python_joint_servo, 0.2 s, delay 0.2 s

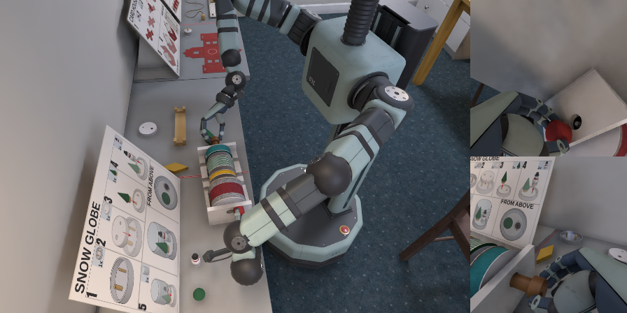R joints 117 37 38 132 4 42 -1, 463 -41 67, 12 70 -71, 98 -17 0, 22, tips 13 22 104, 18 57 106, 3 56 105, -10 51 102. L joints 100 31 32 47 67 -97 9, 490 254 70, -17 -99 2, 34 -4 94, 22, tips 12 -21 104, 20 -56 105, 5 -56 105, -8 -36 47. Torso joints 651. Base. Camera 653 647 839, -23 -59 -77, -93 36 0
right.servo_j([2.049, 0.644, 0.671, 2.296, 0.077, 0.736, -0.019])
right.gripper.move(0.022)
right.move_thumb(0.013, 0.022, 0.104)
right.move_index(0.018, 0.057, 0.106)
right.move_middle(0.003, 0.056, 0.105)
right.move_ring(-0.010, 0.051, 0.102)
left.servo_j([1.748, 0.540, 0.551, 0.825, 1.173, -1.692, 0.163])
left.gripper.move(0.022)
left.move_thumb(0.012, -0.021, 0.104)
left.move_index(0.020, -0.056, 0.105)
left.move_middle(0.005, -0.056, 0.105)
left.move_ring(-0.008, -0.036, 0.047)
torso.move(0.651)
base.move(0.000, 0.000, 0.000)

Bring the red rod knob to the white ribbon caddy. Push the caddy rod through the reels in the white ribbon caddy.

right.servo_j([2.000, 0.629, 0.674, 2.307, -0.019, 0.839, -0.150])
right.gripper.move(0.008)
right.move_thumb(0.014, 0.042, 0.098)
right.move_index(0.017, 0.042, 0.101)
right.move_middle(0.004, 0.050, 0.103)
left.gripper.move(0.007)
left.move_thumb(0.013, -0.030, 0.102)
left.move_index(0.019, -0.051, 0.104)
left.move_middle(0.005, -0.052, 0.104)
